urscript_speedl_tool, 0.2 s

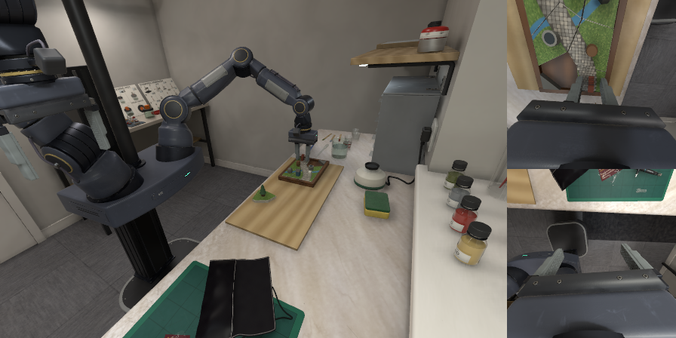R -329 135 358, 0 100 0, -42 0 -91, 110. L 175 433 894, 0 100 1, -85 -1 53, 32. Base. Camera 1253, -4 47 88, 100 9 0

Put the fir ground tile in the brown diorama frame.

speedl(in_tool([0.000, 0.000, 0.000, 0.00, 0.00, 0.00]), a=5) # right
rq_move(0) # right
speedl(in_tool([0.000, 0.000, 0.000, 0.00, 0.00, 0.00]), a=5) # left
rq_move(168) # left
set_base([0.000, 0.000, 0.00])
